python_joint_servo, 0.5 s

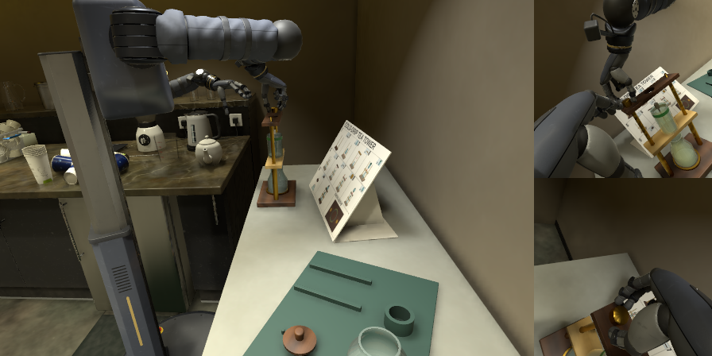R joints 86 3 -95 94 48 -82 88, 513 117 1180, 0 0 -100, 99 14 0, 31, tips 14 24 124, 24 69 125, 6 70 125, -10 41 64, -22 40 57. L joints -17 48 20 120 108 -59 -47, 405 257 1190, 20 -52 -83, -53 65 -54, 96, tips 15 12 123, 21 -106 124, 4 -106 125, -13 -107 122, -28 -104 102. Torso joints 924. Camera 27 -992 1383, 34 86 -37, 92 -39 -7
right.servo_j([1.501, 0.054, -1.654, 1.648, 0.844, -1.438, 1.533])
right.gripper.move(0.031)
right.move_thumb(0.014, 0.024, 0.124)
right.move_index(0.024, 0.069, 0.125)
right.move_middle(0.006, 0.070, 0.125)
right.move_ring(-0.010, 0.041, 0.064)
right.move_little(-0.022, 0.040, 0.057)
left.servo_j([-0.302, 0.844, 0.343, 2.100, 1.887, -1.038, -0.817])
left.gripper.move(0.096)
left.move_thumb(0.015, 0.012, 0.123)
left.move_index(0.021, -0.106, 0.124)
left.move_middle(0.004, -0.106, 0.125)
left.move_ring(-0.013, -0.107, 0.122)
left.move_little(-0.028, -0.104, 0.102)
torso.move(0.924)

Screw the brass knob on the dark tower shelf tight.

right.servo_j([1.505, 0.090, -1.648, 1.663, 0.856, -1.364, 1.424])
right.gripper.move(0.004)
right.move_thumb(0.017, 0.054, 0.115)
right.move_index(0.022, 0.052, 0.121)
right.move_middle(0.006, 0.055, 0.120)
right.move_ring(-0.010, 0.040, 0.064)
right.move_little(-0.021, 0.039, 0.057)
left.servo_j([-0.300, 0.845, 0.340, 2.099, 1.886, -1.037, -0.816])
